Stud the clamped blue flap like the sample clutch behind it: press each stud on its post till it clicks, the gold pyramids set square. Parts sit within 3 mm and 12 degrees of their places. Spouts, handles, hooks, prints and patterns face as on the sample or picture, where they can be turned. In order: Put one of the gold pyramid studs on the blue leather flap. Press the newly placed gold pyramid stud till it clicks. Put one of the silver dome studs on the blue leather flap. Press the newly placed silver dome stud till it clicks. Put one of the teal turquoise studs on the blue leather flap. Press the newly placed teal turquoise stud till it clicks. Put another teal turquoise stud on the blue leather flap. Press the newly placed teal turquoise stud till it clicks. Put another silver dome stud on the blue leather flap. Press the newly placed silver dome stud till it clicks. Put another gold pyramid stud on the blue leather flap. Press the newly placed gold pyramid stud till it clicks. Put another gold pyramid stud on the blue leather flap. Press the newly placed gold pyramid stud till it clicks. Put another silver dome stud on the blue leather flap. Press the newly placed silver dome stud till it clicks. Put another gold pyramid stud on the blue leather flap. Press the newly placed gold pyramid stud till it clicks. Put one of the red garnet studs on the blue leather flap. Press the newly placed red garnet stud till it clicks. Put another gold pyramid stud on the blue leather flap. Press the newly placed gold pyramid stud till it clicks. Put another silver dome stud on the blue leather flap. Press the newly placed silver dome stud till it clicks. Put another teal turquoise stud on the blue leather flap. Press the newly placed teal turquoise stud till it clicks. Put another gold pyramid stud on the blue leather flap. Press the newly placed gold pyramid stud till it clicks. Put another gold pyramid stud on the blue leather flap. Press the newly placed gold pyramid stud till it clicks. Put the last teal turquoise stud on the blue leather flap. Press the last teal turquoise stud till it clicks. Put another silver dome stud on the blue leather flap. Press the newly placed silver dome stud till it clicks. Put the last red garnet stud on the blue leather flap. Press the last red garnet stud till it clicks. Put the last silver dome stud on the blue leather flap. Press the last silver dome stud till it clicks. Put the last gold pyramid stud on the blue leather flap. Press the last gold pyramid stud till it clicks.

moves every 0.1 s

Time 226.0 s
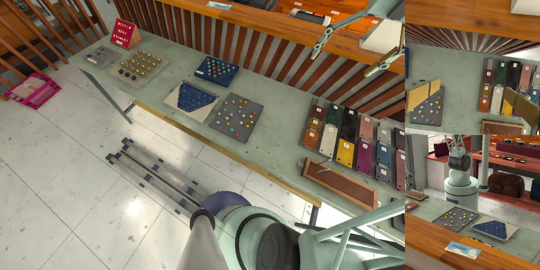C563 R630587373500600500586500449176e583448280

hold
B500500505
B500500518
B500500535
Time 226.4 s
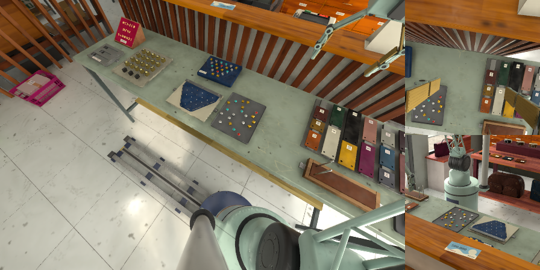C563 R630587373500600500586501449176e584448279

B500500550
B500500560
B500500566
B500500565
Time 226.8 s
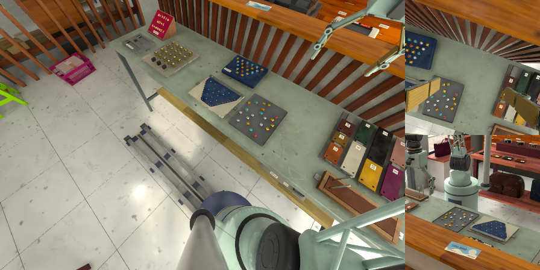C563 R630587373500600500586499449176e585448279

B500500559
B500500547
B500500532
B500500515
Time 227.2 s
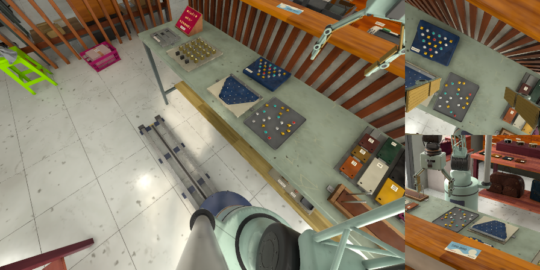C563 R630587373501600499586499449176e583448280

hold
hold
hold
hold
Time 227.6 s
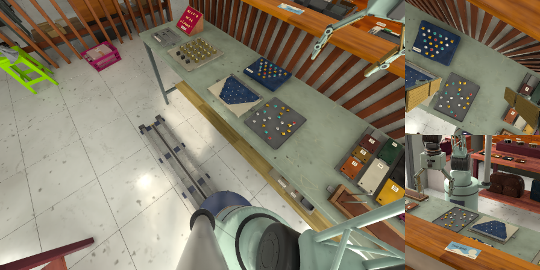C563 R630587373500600500586500449176e583448280

hold
R492501495500503500500
R483502490500507500500
R472503484500509500500
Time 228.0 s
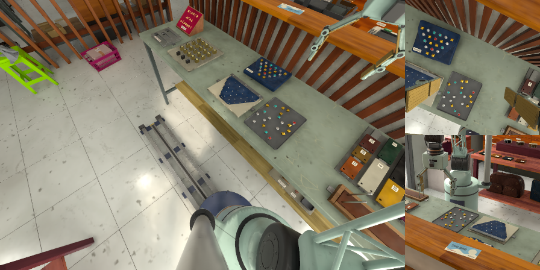C563 R625588370500600500582500443176e581447278

R466505481500510500500
R464506480500510500500
R466507481500511500500
R471507483499511501500
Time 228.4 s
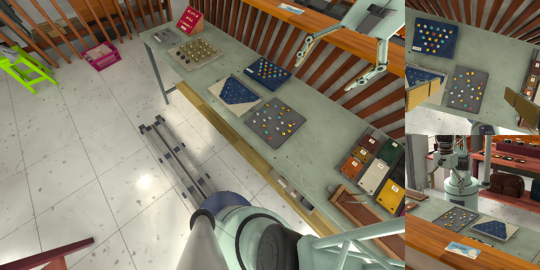C563 R612591362502600501573499432176e573442270

R476506486499510502500
R483506490499508502500
R488504493500505501500
R494502497500503501500
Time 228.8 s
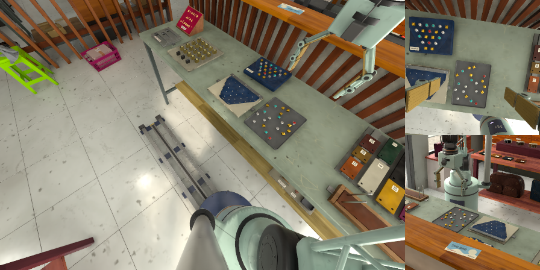C563 R604593357501600500564500423176e569441266

hold
hold
hold
R500511501500498501460
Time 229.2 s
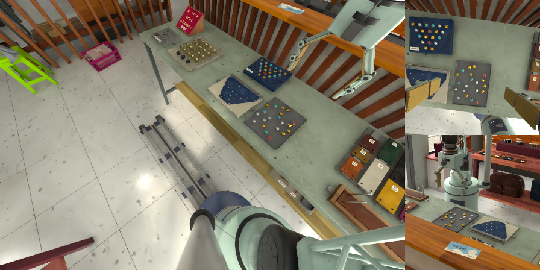C563 R603593357500600500563500423176e569441266

R499524503500497500460
R499538504500497500460
R498545503500497500460
R500549503500497500460
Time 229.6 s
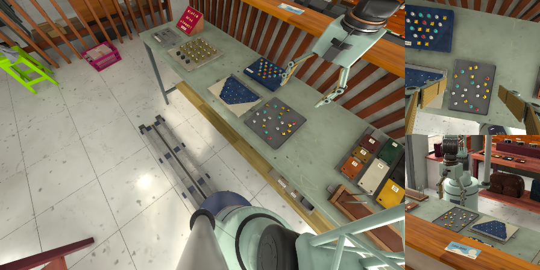C563 R603611358500600499567499426142e573445276

R499546502500497500460
R499539501501497500460
R499532500501497499460
R500523500501497499460
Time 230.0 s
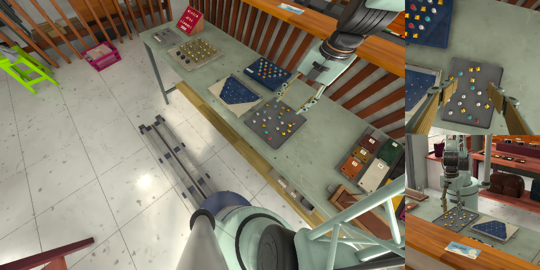C563 R603627359500600499570499429084e577451289

R500517500501498500460
R501508500501499500460
R500502500501500500460
hold
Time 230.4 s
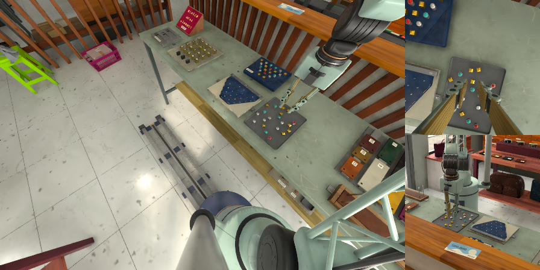C563 R603631359500600500571500430027e578452292

hold
R500508500500503500500
R500515500500506500500
R500517500500506500500
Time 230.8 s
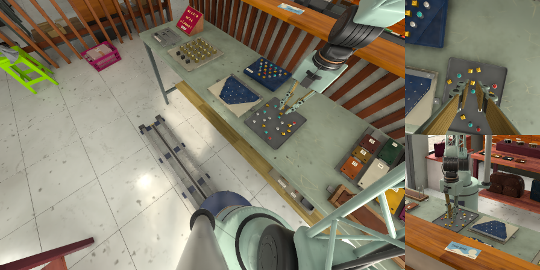C563 R603635359500600500567500426023e579454294

R500511499500505500500
R500505500500503500500
R500502500
hold
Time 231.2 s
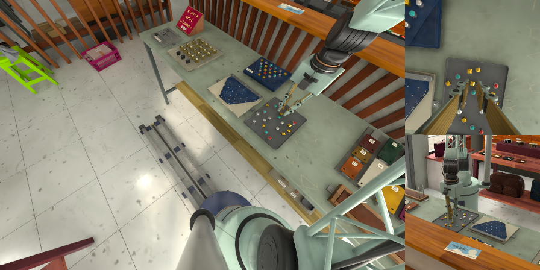C563 R603637359500600500565500424023e580455297

hold
R500506500
R500511500
R500512501
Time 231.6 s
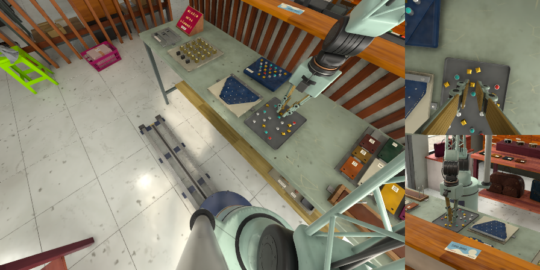C563 R603640359500600499565500424023e581456298

R500509500
R500507500
R500506500
R500504500
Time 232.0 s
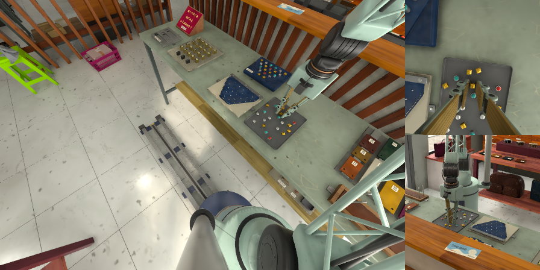C563 R603643359500600500565500424023e582458301

R500504500
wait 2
R500501500500500500490
R500499500500500500490
R500499500500500500490
R500499500500500500479
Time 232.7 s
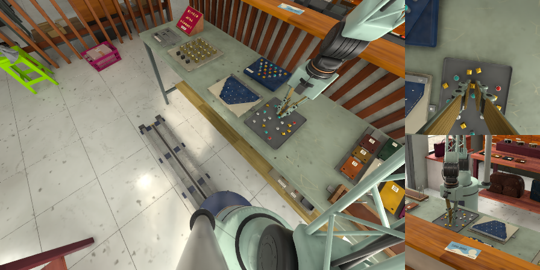C563 R603642359500600500565500424014e582458301

hold
hold
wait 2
R500490500
R499480501
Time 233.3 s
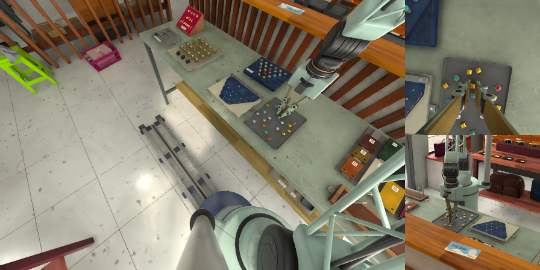C563 R603641359500600500565500424013e581457299

R493474506
R486475515
R476480524
R470485531
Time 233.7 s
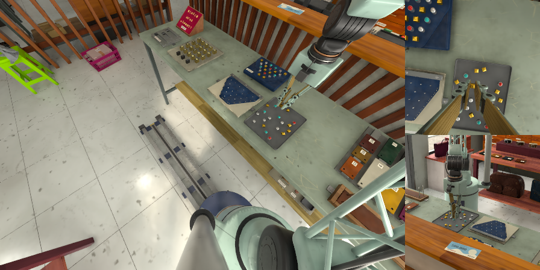C563 R597630365501600500564500424013e575453295

R466492535
R464497536
R463500538501501501500
R463501538
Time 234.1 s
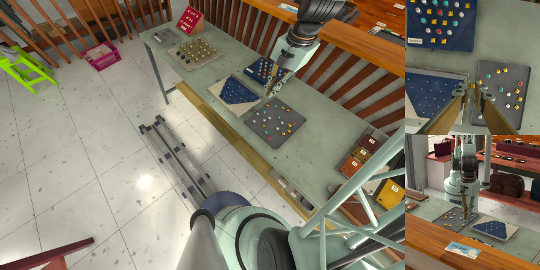C563 R581628380502600499564498423013e566456303

R463501537
R463502537
R463502538
R463501538
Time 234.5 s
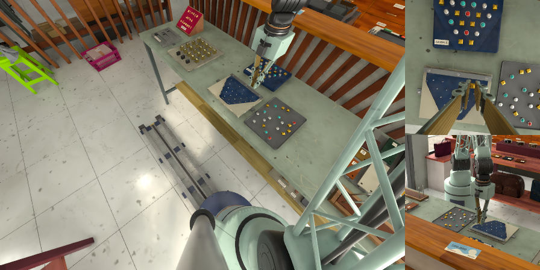C563 R565628396502600498564498423013e558462312

R463502538
R464503536
R468505534
R472507529
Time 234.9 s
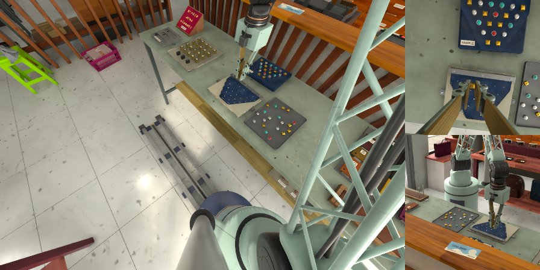C563 R549629411502600498564498423013e550469322

R478510523502501502500
R484512516
R493511508
R498511503
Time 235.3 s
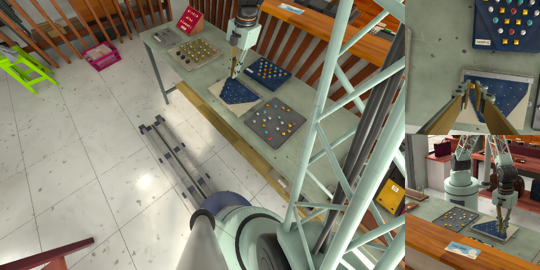C563 R542633419501600499563499422013e547474328

R500506500
hold
hold
hold
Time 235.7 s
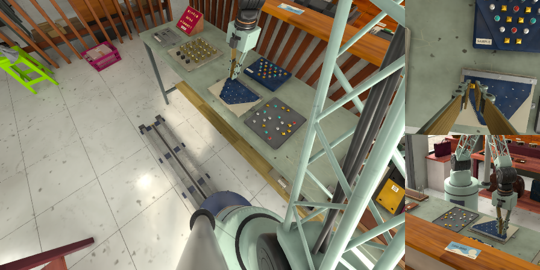C563 R542635419500600500563500422013e547474328

R500504500
R499507500
R499507501
R500505500
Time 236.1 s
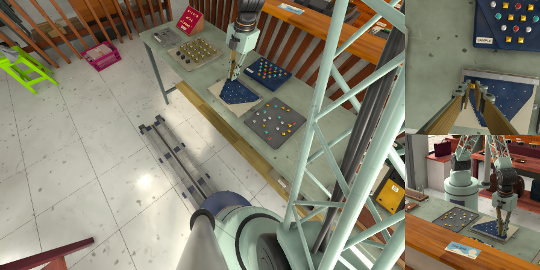C563 R542637419500600500563500422013e547475329

R500505500
R500505500
R500505500
R500504500
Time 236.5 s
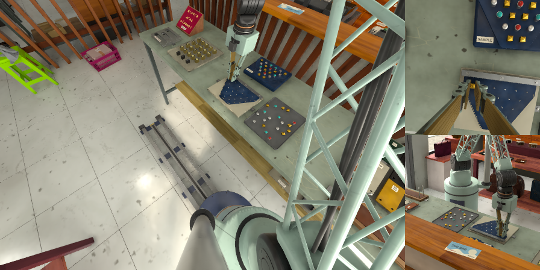C563 R542639419500600500563500422013e547476330

R500504500
R500503500
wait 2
R500503500500500500510
R500503500500500500506
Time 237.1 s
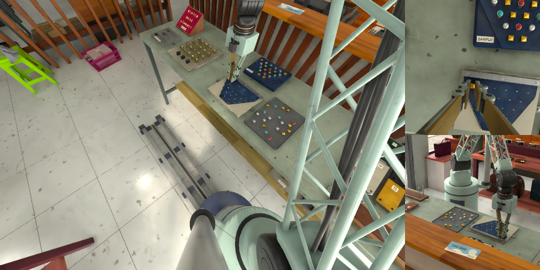C563 R542639419500600500563500422015e547477331

hold
hold
hold
hold
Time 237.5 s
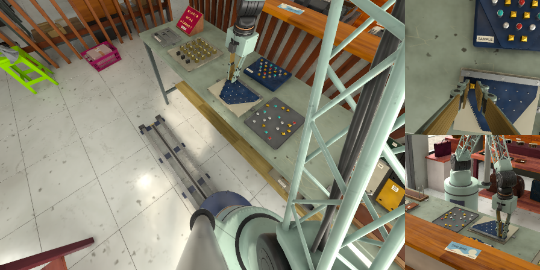C563 R542640419500600500563500422020e547477331

R500497500
R500490500
R500488500
R500493500
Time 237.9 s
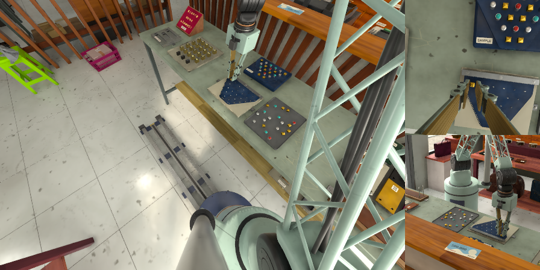C563 R542636419500600500563500422020e547475329

hold
R500499500500500500481
hold
R500500500
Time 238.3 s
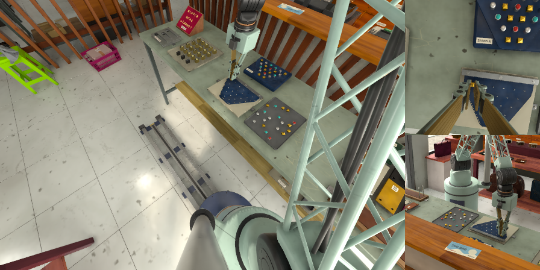C563 R542636419500600500563500422002e547475329

hold
R500501500
R500504500
R500508500
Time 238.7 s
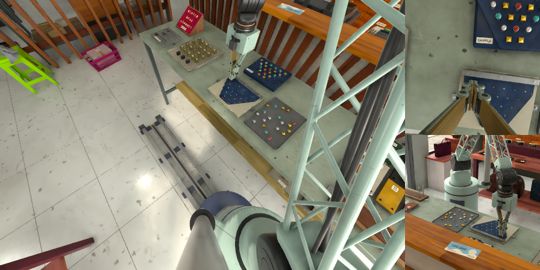C563 R542637419500600500563500422000e547475329

R500511500
R500513500
R500518500
R500522500
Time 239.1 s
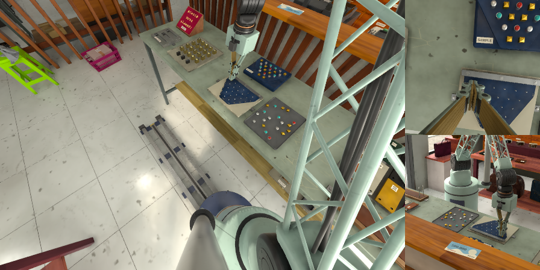C563 R542638419500600501563501422000e547476331

R500523500
hold
hold
R500507500
R501492498499500500516
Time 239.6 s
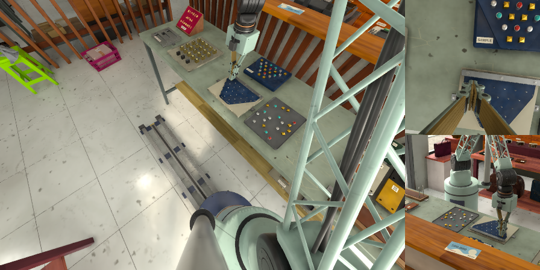C563 R542637419500600500563500422000e547476329

R505484492
R510481484
R517486474
R522491466
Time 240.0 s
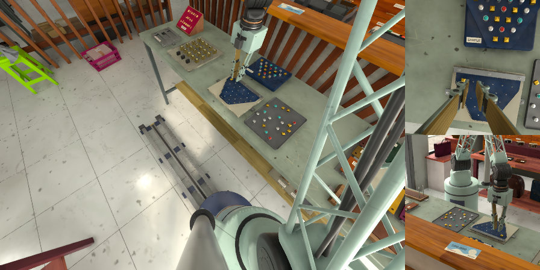C563 R546631412500600500563500422022e549470323

R525494461
R525498459
R527499458
R527500459
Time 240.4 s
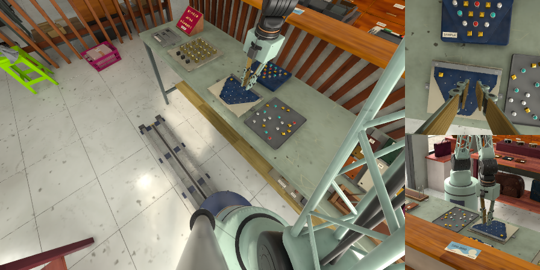C563 R559630392499600501563502422022e556461311

R527500459
R526500459
R526499459
R526500459
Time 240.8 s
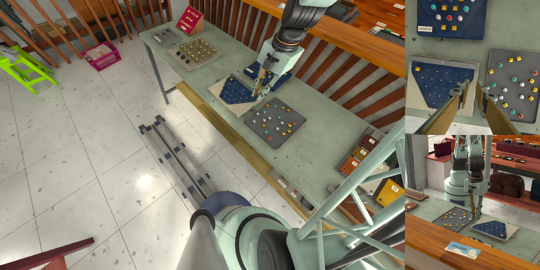C563 R571630375499600502563502422022e562455301

R526501458
R526502459
R524504463
R521507468
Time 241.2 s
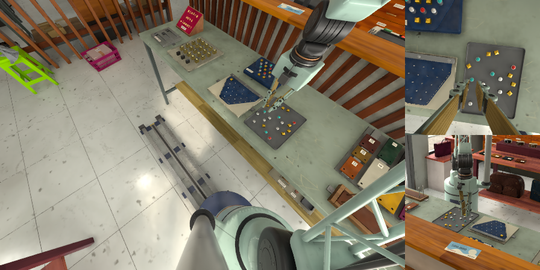C563 R582631358499600502563502422022e567450291

R516510476
R511512483
R506512491
R502510497
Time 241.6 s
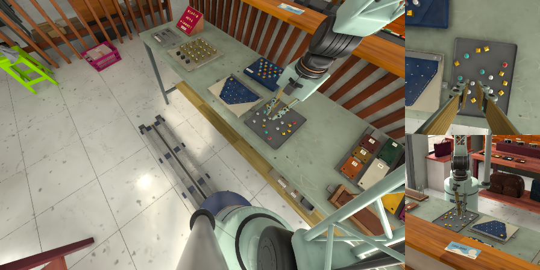C563 R586636351499600501563501422022e571451291

hold
hold
hold
hold
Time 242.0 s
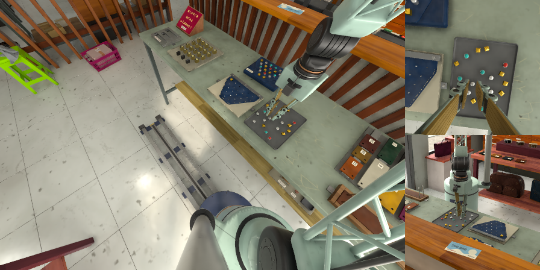C563 R586637352500600500563500422022e571451293

R500506500
R500512500
R500512501
R499508500
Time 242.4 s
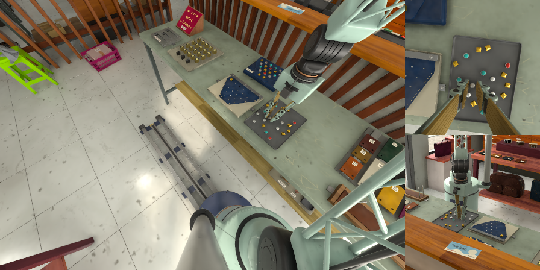C563 R586641352500600500563500422022e572453296

R500505500
R500504500
hold
hold
R500500499500500500478
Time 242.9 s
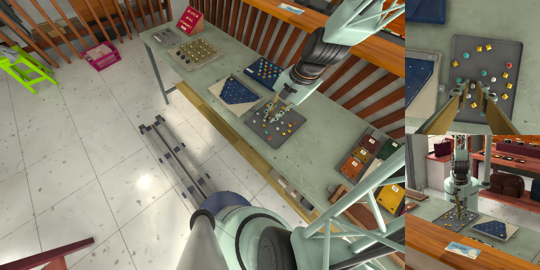C563 R586642352500600500563500422022e572454297

hold
R500500500
hold
hold
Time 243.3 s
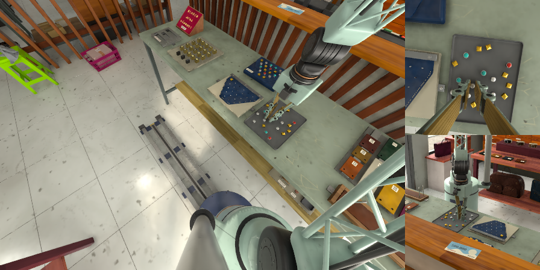C563 R586642352500600500563500422014e572454297

hold
R500490500
R499480501
R495476508
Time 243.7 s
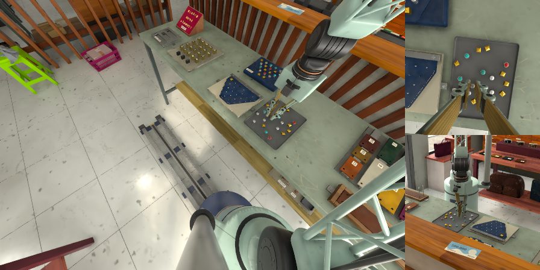C563 R585637352500600500563500422014e571452294

R490479518
R483483528
R478488536
R475495541
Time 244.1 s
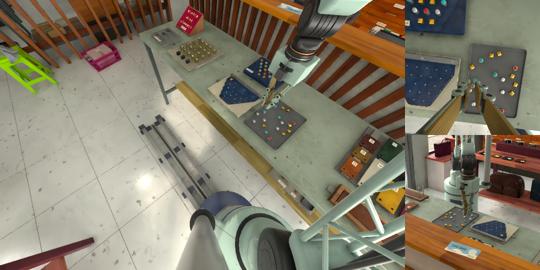C563 R577630365501600499563499422014e566451294

R474498543
R473500544
R473501543
R473501543
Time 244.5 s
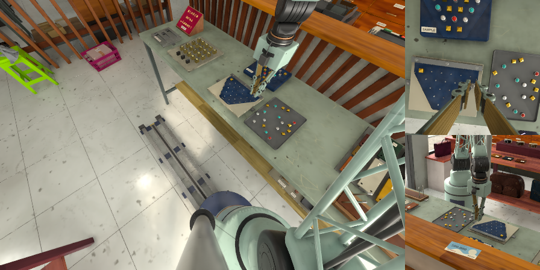C563 R565630383501600498563498422014e560457304

R473501544
R473502544
R474504542
R476505539
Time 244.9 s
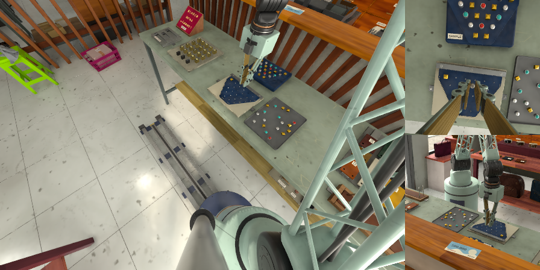C563 R554630402501600498563498422014e554464316

R479507535
R484509526
R489511518
R495511510
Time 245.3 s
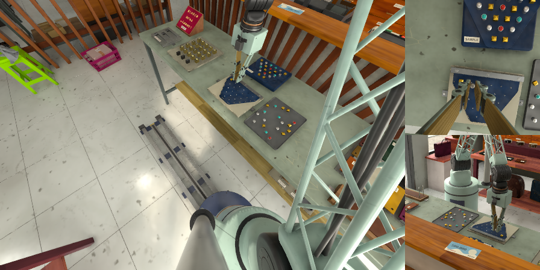C563 R547634412500600499563499422014e550471324

R499510503
R500506500
hold
hold
hold
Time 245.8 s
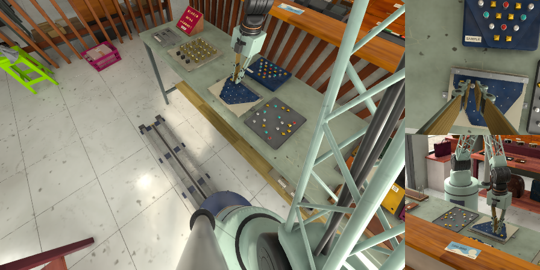C563 R547636412500600500563500422014e550472325

R500503500
R500505500
R501506500
R500505500
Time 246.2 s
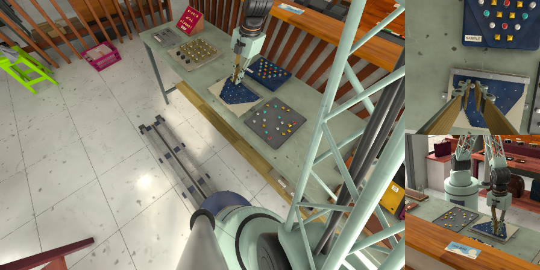C563 R547638412500600500563500422014e550473326

R500506500
R500505500
R500503500
hold
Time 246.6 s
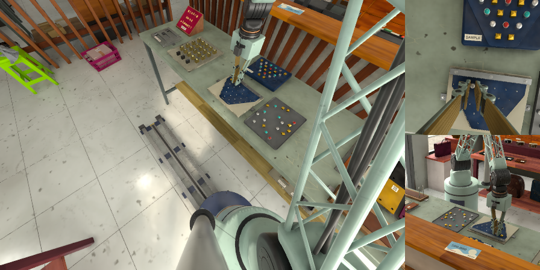C563 R547639412500600500563500422014e550473327

hold
R500502500500500500510
R500502500500500500507
hold
hold
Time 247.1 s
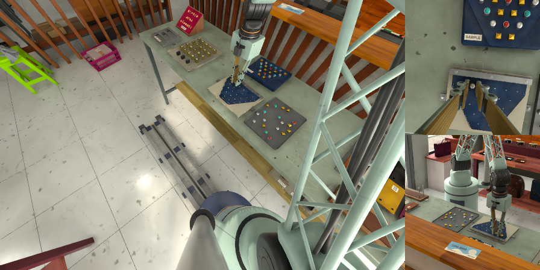C563 R547640412500600500563500422021e550473327

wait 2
R500497500
R500491500
R500489500
R500494500
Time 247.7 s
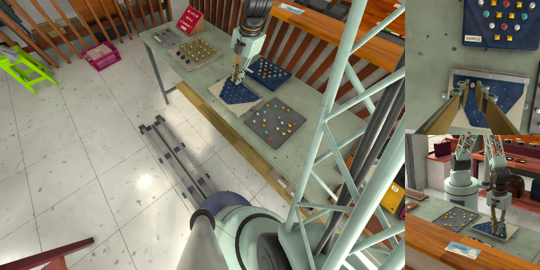C563 R547637412500600500563500422021e550472326

R500499500
R500500500500500500479
hold
hold
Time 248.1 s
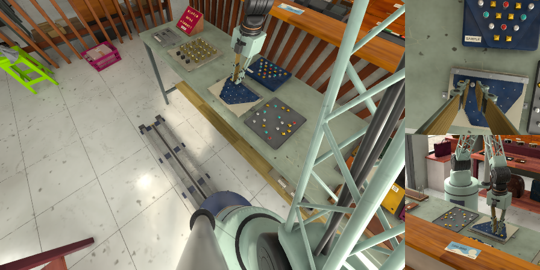C563 R547636412500600500563500422015e550472325

hold
hold
hold
hold
R500504500
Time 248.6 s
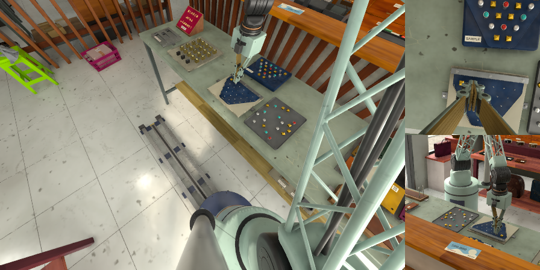C563 R547637412500600500563500422000e550472325

R500508500
R500511500
R500513500
R500518500
